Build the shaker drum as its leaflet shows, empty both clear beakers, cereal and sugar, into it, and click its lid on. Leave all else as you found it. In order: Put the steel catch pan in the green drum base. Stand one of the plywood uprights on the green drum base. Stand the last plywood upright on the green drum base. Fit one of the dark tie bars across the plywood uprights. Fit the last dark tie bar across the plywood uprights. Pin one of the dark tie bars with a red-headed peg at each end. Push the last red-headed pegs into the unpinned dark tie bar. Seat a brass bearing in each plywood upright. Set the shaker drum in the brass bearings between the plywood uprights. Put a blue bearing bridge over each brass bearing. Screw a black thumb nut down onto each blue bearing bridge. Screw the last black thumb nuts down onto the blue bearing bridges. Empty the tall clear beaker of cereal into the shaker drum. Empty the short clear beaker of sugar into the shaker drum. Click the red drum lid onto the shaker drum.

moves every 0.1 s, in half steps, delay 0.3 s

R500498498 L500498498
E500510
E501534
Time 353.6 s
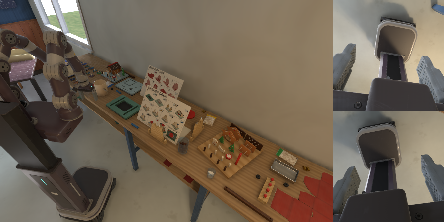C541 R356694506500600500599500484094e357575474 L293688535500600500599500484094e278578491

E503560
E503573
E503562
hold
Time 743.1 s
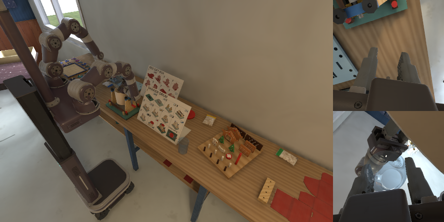C541 R396676549423474558444570456049e431627497 L369692568500600500406500465033e349575539

hold
hold
hold
hold
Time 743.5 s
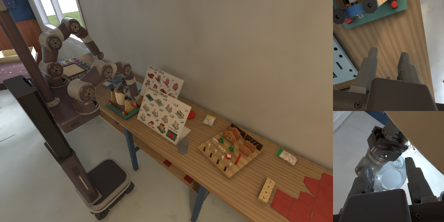C541 R396676549423474558444570456049e431627497 L369692568500600500407500465033e349575539

R496502498502500490500 L500484497
R490508498505500478500 L500470497
R482516494506500461500 L499468496
R478522493507500447500 L497474497
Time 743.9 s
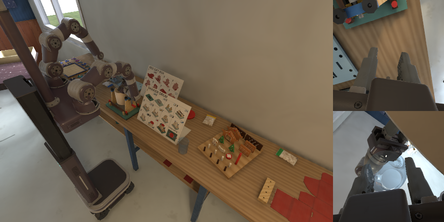C541 R396676549422476558446572457049e431626497 L369691568500600500407500465033e349574538

R476528494509500437500 L497486497
R479530497511500430500
R482530494510498426500
R485524495511498424500
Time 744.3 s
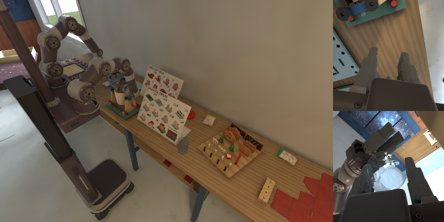C541 R392682548419503558476589462049e429615496 L369686567500600500407500465033e348571536

R489518496510500426500
R493512498510500426500
R497506497510502428500
R502502499511504433500
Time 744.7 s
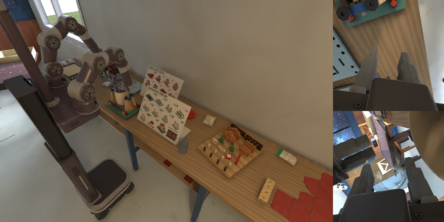C541 R389688548431541560528591470049e420599494 L369686568500600500407500465033e348571536

R504496499510510441500
R508492501512516450500 L502498499
R511490501514520451500
R513486502514522451500
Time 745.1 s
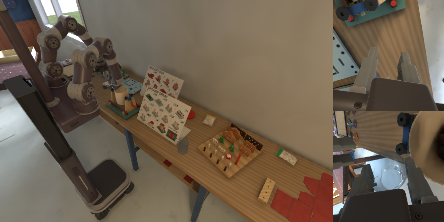C541 R389688548460563566568569475049e407586490 L369686568500600500407500465033e348571536

R511488498502520459500
R507492496486516472500
R503496495471510488500
R499500493461504497500
